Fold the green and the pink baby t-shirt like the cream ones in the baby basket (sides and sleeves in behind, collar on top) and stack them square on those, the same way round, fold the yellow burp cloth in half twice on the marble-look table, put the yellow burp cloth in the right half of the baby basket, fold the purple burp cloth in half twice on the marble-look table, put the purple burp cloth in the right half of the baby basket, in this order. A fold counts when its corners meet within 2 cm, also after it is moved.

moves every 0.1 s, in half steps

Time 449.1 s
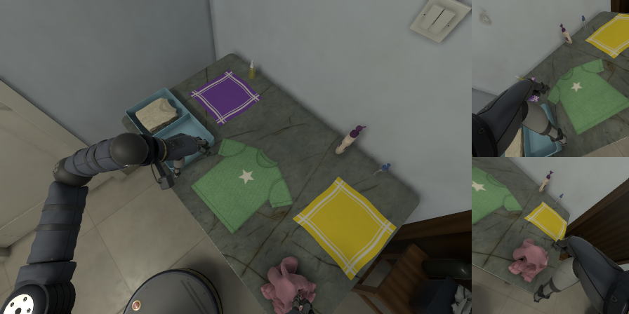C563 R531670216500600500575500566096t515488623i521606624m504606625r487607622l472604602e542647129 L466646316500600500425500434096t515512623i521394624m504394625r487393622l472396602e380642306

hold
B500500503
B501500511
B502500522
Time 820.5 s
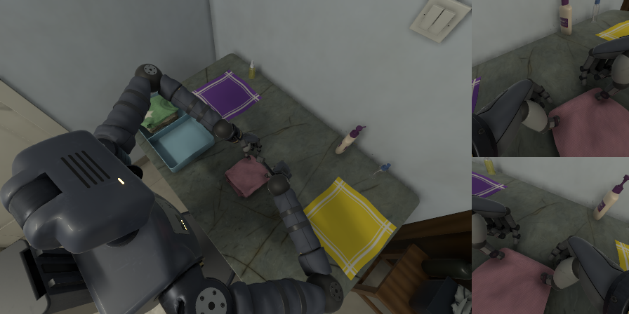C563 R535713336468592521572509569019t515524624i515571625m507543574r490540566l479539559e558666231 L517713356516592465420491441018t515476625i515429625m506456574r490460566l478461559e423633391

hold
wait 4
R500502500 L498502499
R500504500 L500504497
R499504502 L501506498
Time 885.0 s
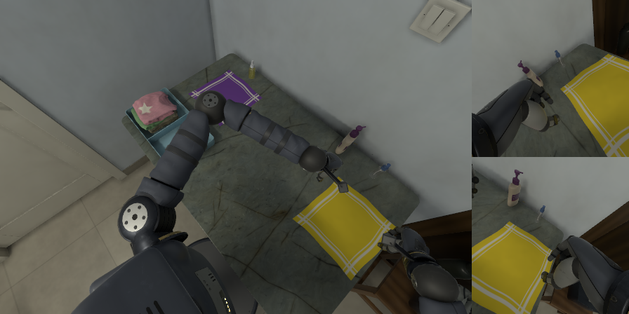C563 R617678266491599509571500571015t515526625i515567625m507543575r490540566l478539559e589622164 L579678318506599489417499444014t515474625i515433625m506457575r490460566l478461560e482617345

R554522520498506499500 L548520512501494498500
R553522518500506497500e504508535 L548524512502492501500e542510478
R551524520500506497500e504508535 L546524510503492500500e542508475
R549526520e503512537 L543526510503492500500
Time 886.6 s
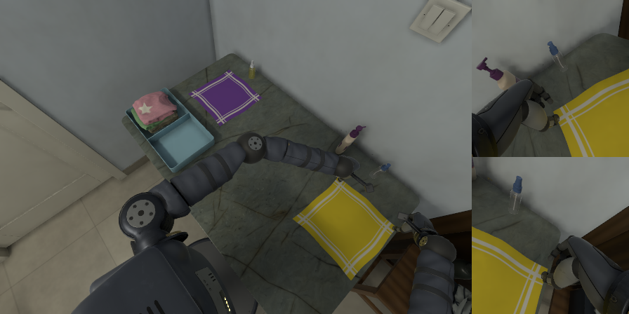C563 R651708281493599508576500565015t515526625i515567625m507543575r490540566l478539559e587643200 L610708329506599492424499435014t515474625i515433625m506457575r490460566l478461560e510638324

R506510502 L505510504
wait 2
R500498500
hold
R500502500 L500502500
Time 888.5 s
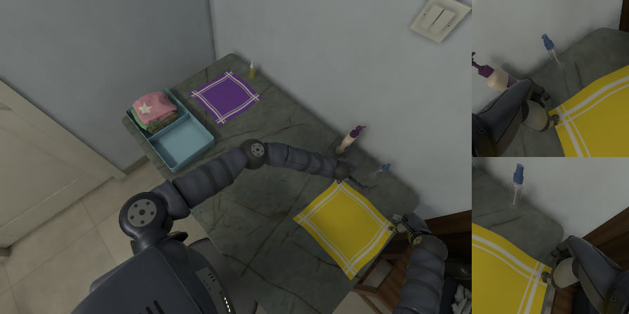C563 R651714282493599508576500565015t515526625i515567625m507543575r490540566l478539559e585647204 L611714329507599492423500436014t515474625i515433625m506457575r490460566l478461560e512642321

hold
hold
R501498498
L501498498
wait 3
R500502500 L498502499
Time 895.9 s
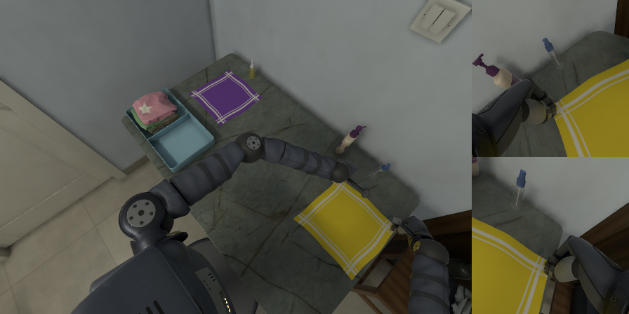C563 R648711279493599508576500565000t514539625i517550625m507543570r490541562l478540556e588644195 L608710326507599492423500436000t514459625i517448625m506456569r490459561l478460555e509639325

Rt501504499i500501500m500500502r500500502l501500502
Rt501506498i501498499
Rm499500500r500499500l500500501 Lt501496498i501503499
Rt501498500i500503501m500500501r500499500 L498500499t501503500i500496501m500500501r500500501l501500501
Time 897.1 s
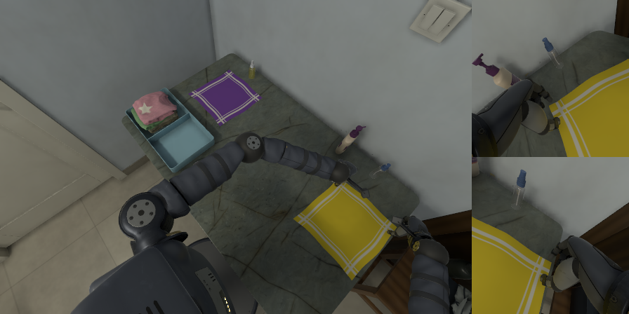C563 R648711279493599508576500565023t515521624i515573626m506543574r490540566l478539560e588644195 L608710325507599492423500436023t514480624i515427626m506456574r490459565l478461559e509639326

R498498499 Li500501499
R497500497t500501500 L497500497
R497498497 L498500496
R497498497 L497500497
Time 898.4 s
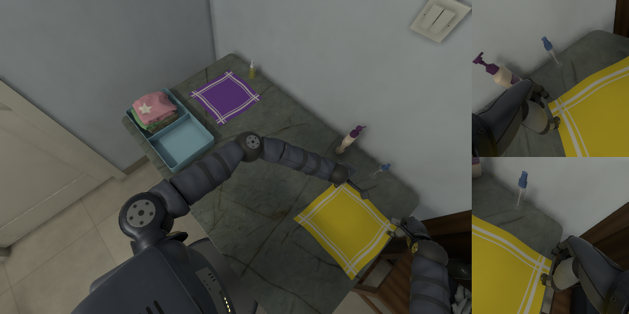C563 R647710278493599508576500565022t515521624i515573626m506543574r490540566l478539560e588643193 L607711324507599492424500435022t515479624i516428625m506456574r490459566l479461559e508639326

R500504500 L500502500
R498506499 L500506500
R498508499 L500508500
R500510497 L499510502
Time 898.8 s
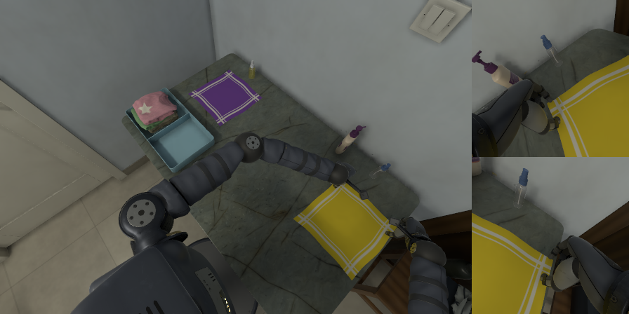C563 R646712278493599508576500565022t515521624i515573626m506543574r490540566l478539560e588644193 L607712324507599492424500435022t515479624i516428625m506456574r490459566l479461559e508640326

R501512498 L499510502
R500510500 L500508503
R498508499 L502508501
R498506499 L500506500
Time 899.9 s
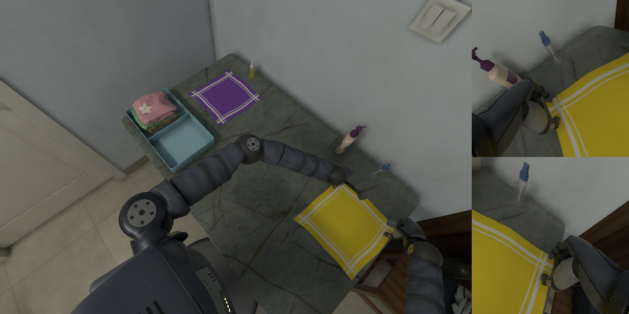C563 R646714277493599508576500565022t515521624i515573626m506543574r490540566l478539560e588645193 L607714325507599492424500435022t515479624i516428625m506456574r490459566l479461559e508642325

R499506502 L500506500
R499506502 L501508498
R500506500 L501508498t500499500
R500508500 L500510500t501493499i501506499m500500498r500500499l500500499
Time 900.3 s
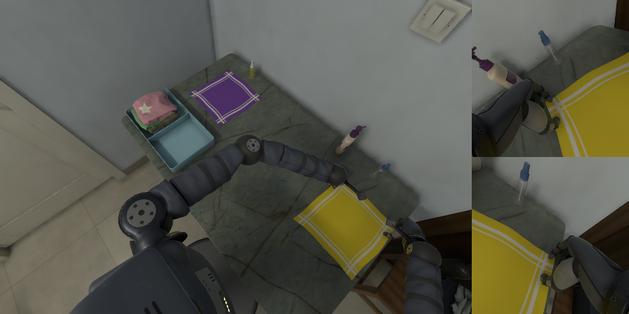C563 R646715278494599508576499565022t515522624i515573626m506543574r490540566l478539560e588646194 L607715325507599492424500435021t514479624i516428625m506456574r490459566l479461559e509642325

Ri500499500 L500510500t501486498i501512498m500500497r500500497l500500497
R500508500 Lt502484497i502515497m500500497
Ri500498500 Lt501489498i501509498m500500497r500500497
Rt501500501 Lt500497500i500502500m500500497r500500497l501499498
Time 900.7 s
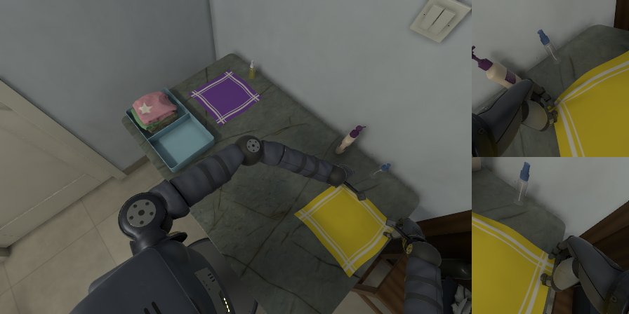C563 R646715278494599508576499565022t515522624i515573626m506543574r490540566l478539560e588646194 L607716324507599492424500436000t516464621i517442622m506456571r490459563l479460557e509643325

Lt499502501i499497501m500500497l501499498
Lt499504502i499496502m500500497r500500497l500499498
Li499496502m500500497r500499498l500500498
R500510500 Lt499505502m500500499l500500499
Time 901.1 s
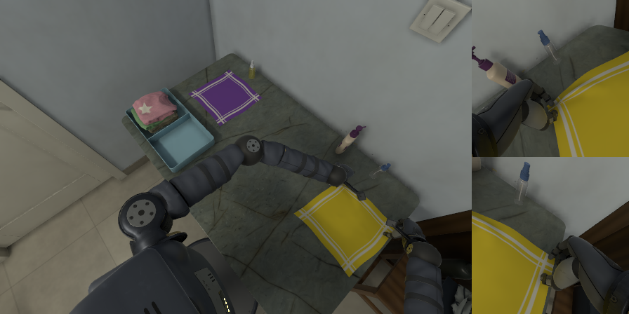C563 R646715278493599508576500565021t515522625i515572626m506543574r490540566l478539560e588646194 L607715324507599492424500436002t516465622i517440624m507456567r490459559l479459554e509643325

Lm500500501r500500501l500500501
Rt501499500 Lm500500503r500500502l500501502
Ri499499499 Li499498501m500500503r500501503l500501503
L499510502m500500503r500500503
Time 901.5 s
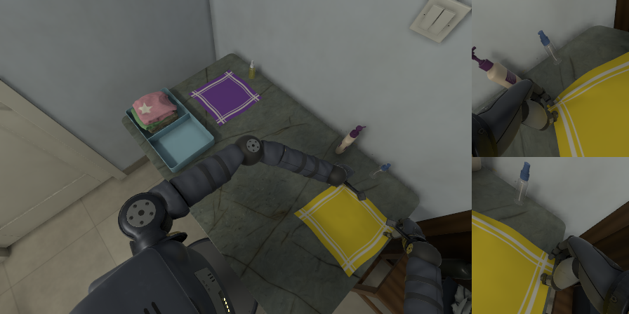C563 R646715278493599508576500565020t515522624i515571625m506543574r490540566l478539560e588646194 L607715324507599492424500436004t516467623i516439625m507456570r490459562l478460556e509642325

hold
Lm500500502l501500501
Rt501498500i500501500 Lr500500501
Ri500501501 Ll500500501
Lm500500501
Lr500500501l500500501
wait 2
Rt500504500i500495500
R497508497 L497510500m499500501r500501501l500500501
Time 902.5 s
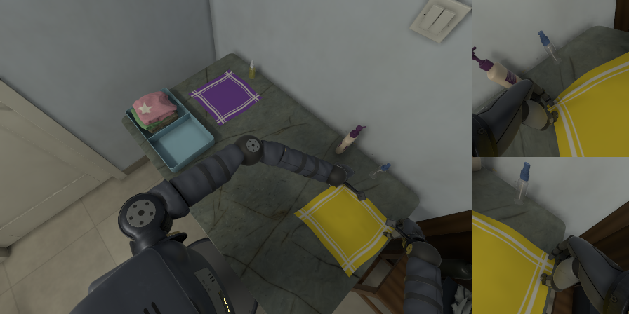C563 R646715278494599508576499565021t515522624i515571626m506543574r490540566l478539560e588646194 L607715324507599492424500436004t516467623i516439625m507457572r490459565l479461558e509642325

R497508495t500504500i500494500 L494510498t499503501i499498501m499500502
R497510495t500504500i500495500 L494510498i499498501
R497510495 L494512498t499503501m500500501
R495510493t500503500 L493512496t500503501i500499500
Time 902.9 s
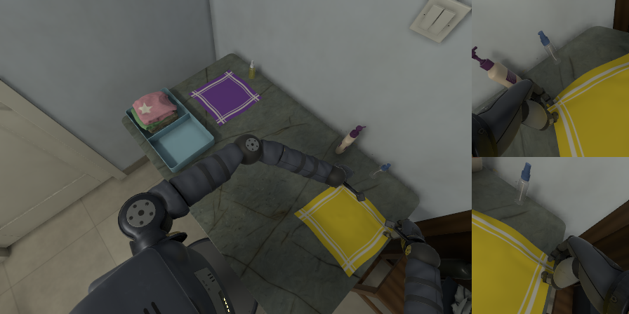C563 R645715277494599509576499565013t515527624i515566626m506543574r490540566l478539560e588646192 L606715324508599492424501436007t515468624i515436626m506457574r491460565l479461559e508642326

Ri501495499
Rt501507498i502489497m500500498r500500498l501500498 L496512499t500503501
R500510497499502502500t501513496i503483495m500500497r500500497 L498510499
Rt501513496i502486495m500500497l501500497 Lt499504501i499500500
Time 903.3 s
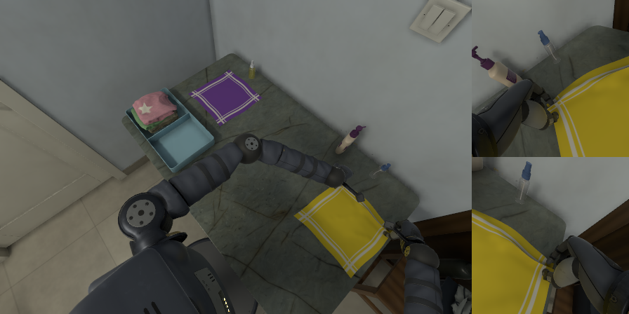C563 R645715276493599508577500564000t516534622i517555623m506543573r490540564l479539558e588646191 L606715323507599492424501435007t515468624i515436625m506457574r491460565l479461559e508642326

Rt500508498i501493498m500500497r500500497
Rt500503500i500498500m500500497r500500497l501500497 L497510500t500505501
Rt500501501i500500501m500500497r500500497
Rt499499501i499501501m500500497r500500497l500500498
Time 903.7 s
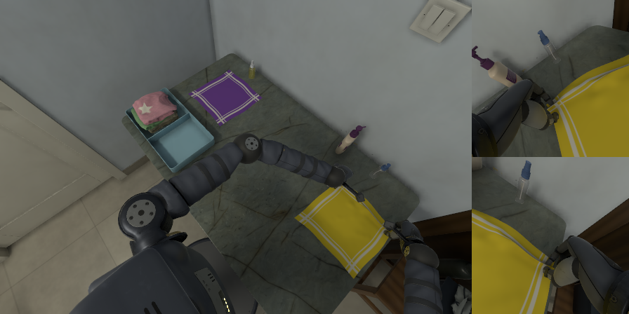C563 R645715276493599508577500564000t516537622i517553623m506544569r490540561l479539555e588646191 L606715323507599492424500436008t515469624i515436625m506457574r491460565l479461559e508642326

Rm500500497r500501498l500501498
Rl500501499 Lt499500500i500503500
Rt500504499i501496499m500500499r500502500l500501500 L497510500t500496500i501505500
Rt501510497i502490496r499502499l500501500 L496510499t500495500i501506500
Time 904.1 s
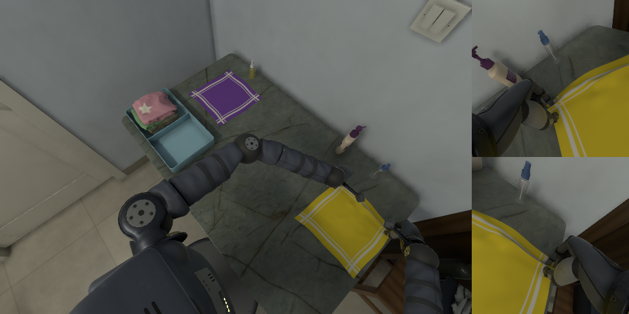C563 R645715276493599508577500564000t516537623i517553624m506544566r490541559l479540554e588646191 L606715323507599492424500436006t515468624i515438626m506457574r491460565l479461559e508642326

Rt501512496i502489495m500501498l500501499 L494508498t500495500i501506500
Ri502489495r500501498l500501498 L494508498t500495500i501505500
Rm500501498r500501498 L495506496t499495500i500506500
Rm500500498r500501498l500500498 L495508496t499495500i500506500
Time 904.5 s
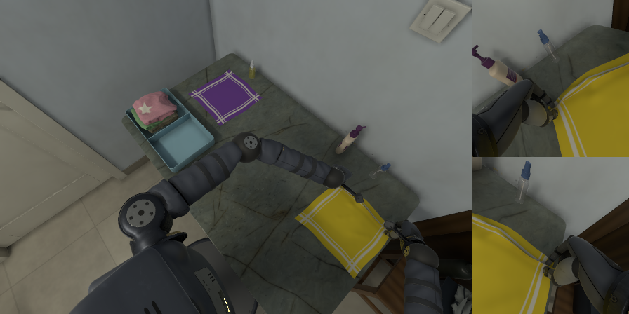C563 R645715276493599508577500564000t516537623i518552623m506545565r490543557l478542552e588646191 L604715322507599492424500435000t515462625i516444626m506457574r491460565l479461559e507642327

Lt500495500i501506499
L497508500t500493500
Lt500494499i501506499
Lt501488496i502513496m500500499r500500499l500500499
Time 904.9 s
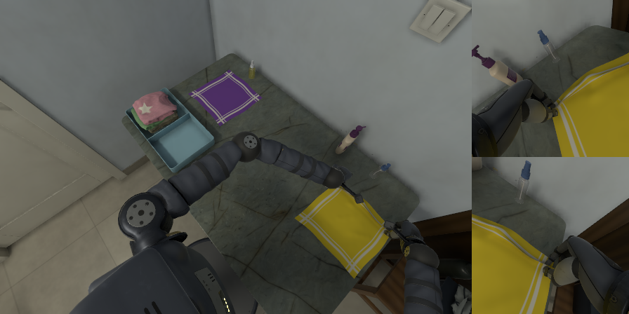C563 R645715276493599508577500564000t516537623i518552623m506545563r490543556l478541551e588646191 L604715322507599492424500435000t515461626i517445627m506457574r491460565l479461559e507641327

L497508500t501482493i503520493m500500497r500500497l500500497
R502508501 L499506502t502479491i504523490l501500497
Li504522491m500500497r500500497
L500506500m500500497r500500497l501499498
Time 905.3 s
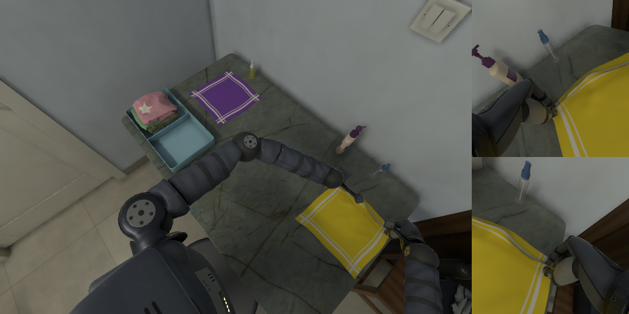C563 R645715276493599508577500564000t516537623i518552623m506545563r490543556l478541551e588646191 L604715322507599492424500435000t515461625i516446626m506457571r491460562l479461556e507641327

Lm500500497l500499498
Lt502479492m500500497r499500497l500500498
Lm500500497r499500497l500500498
R500504497 L500502500m500500497l500499498
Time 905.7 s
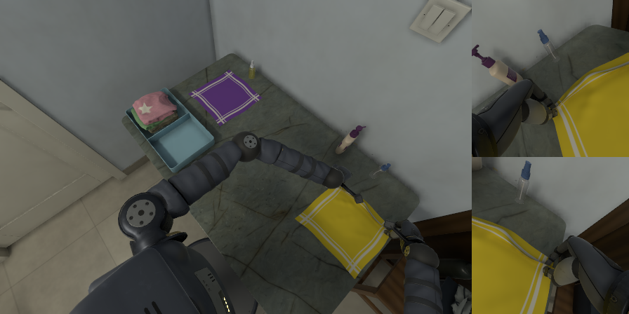C563 R645715276493599508577500564000t516537623i518552623m506545563r490543556l478541551e588646191 L604715322507599492424500435000t515461625i516447626m506456567r490460559l479460554e507641327

R500498497 L498496499m500500497r500499498l500499498
R500490497 L497488497m500500497l500499498
R497480497 L497480497m500499498r500499499
R495474496t500512496 L497474497r500499499
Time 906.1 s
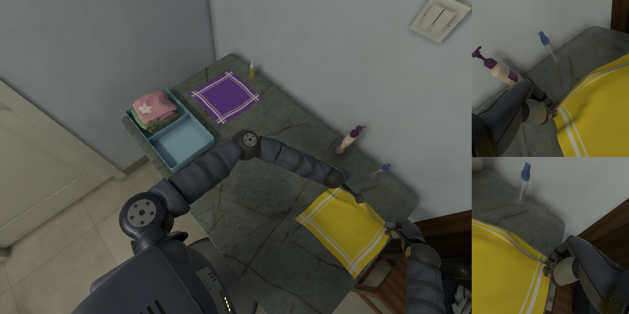C563 R644713276493599508577500564000t516538623i518552623m506545563r490543556l478541551e589644190 L604712321507599492424500435000t515461625i516447626m506456564r490459557l478459551e506640328

R494474495 L494474498m500499499r500498499
R497482497 L496482499
Ri501488495
R500500500
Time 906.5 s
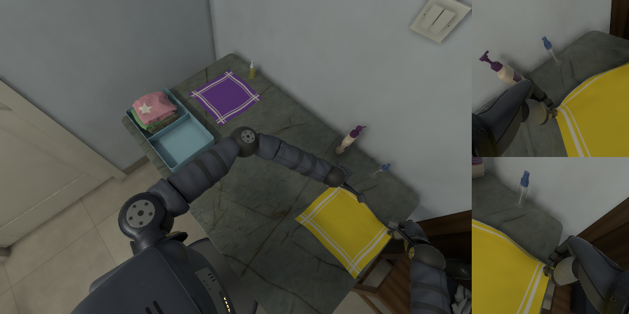C563 R644710275493599508577500564000t516538623i517552624m506545563r490543556l478541551e589642188 L603709321507599492424500435000t515461625i516447626m506455563r490458556l478459551e505638330

hold
hold
R497494497 L497496497
R495490496501498498500 L495490496501500498500
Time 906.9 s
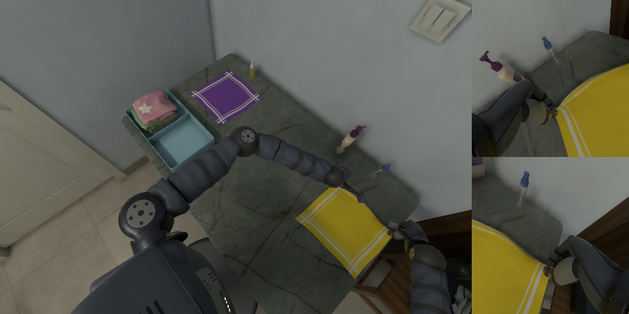C563 R643709275493599508577500564000t516538623i517552624m506545563r490543556l478541551e590642187 L602708321507599492424500435000t515461625i516447626m506455563r490458556l478459551e505638330

R494484495504498495500 L492482494504500495500
R491480492505500494500 L488478490505500494500
R485476490505500494500 L485476490505500494500
R485474487505500494500 L482476487505500494500
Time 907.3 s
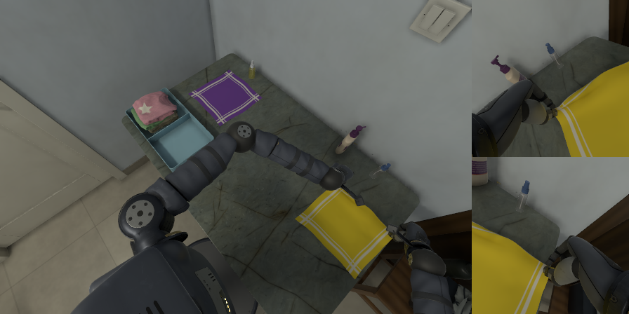C563 R641704273498599512576494564000t516538623i517552624m506545563r490543556l478541551e590640182 L600703319511599496424506435000t515461625i516447626m506455563r490458556l478459551e503635332

R483478486505500494500 L480476486505500494500e491480511
R480482486505500494500 L482478485508500494500
R479484485506498492500 L480482483508500494500
R479486482508498494500 L477484481505500494500
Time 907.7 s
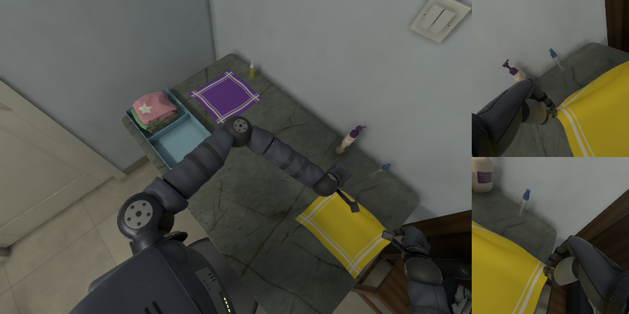C563 R637700270503599516575487564000t516538623i517552624m506545563r490543556l478541551e590638173 L596699315516599501424513436000t515461625i516447626m506455563r490458556l478459551e500632335

R476486479508500494500 L476484479504500493500
R473488480506500492500 L474484481506500492500
R473490480505500494500e495498462 L473486480506500492500
R474492478505500494500e494498461 L474490478506500492500e492492506
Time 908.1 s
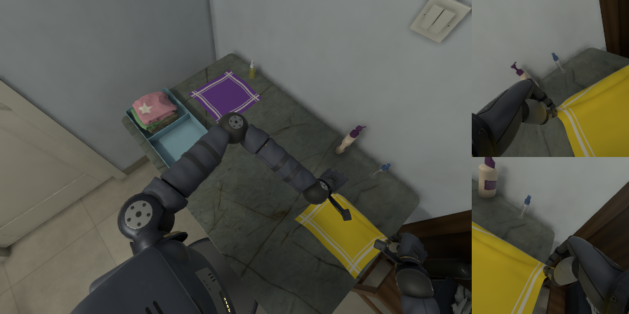C563 R631698266509597521575479563000t516538623i517552624m506545563r490543556l478541551e590638164 L590695311523597505425521437000t515461625i516447626m506455563r490458556l478459551e497631337

R474496478506500492500e493506462 L474496478506500492500e495494506
R476500479506500492500 L474500478506500492500e497500503
R474504481505500494500 L473504480505500494500
R476504482506500492500 L473506480505500494500
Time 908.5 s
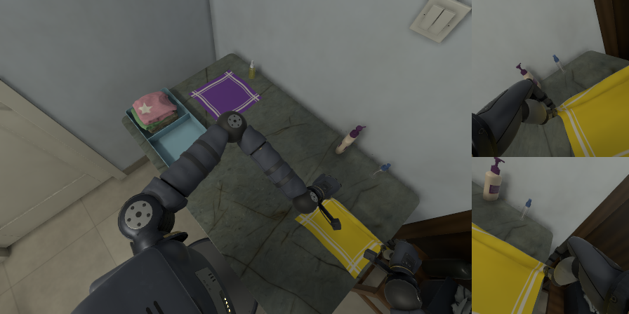C563 R626698261514595526573472562000t516538623i517552624m506545563r490543556l478541551e588640157 L585695307528595510427528438000t515461625i516447626m506455563r490458556l478459551e496630338

R476508482506500492500 L474512478508500494500
R477510481506500492500 L474514478508500494500
R477512481506500492500 L474514478506502492500
R476512482506500492500 L476512479506500492500
